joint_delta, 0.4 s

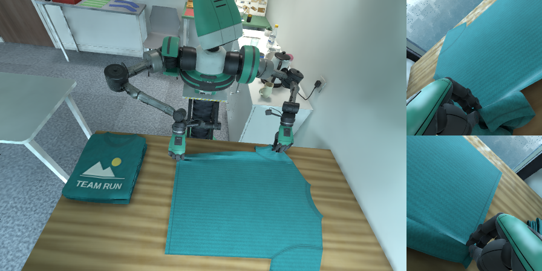R joints 96 48 -103 119 -128 71 -100, 475 -111 48, -12 0 -99, 99 0 -12, 0, tips 16 51 120, 23 58 126, 4 55 125, -12 51 122, -28 53 109. L joints -33 71 40 129 63 -68 28, 412 373 94, -9 0 -100, -100 0 9, 0, tips 15 -48 120, 23 -58 126, 5 -55 124, -12 -51 122, -28 -53 109. Torso joints 222. Base. Camera 992 -67 829, -64 6 -76, -2 99 10

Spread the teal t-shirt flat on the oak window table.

R513484519450568500447500t506531478i497474487m501488494r500500500l500500500 L546649459410593528534500t506467478i496527487m500512494r500500500l500500500 B500500500
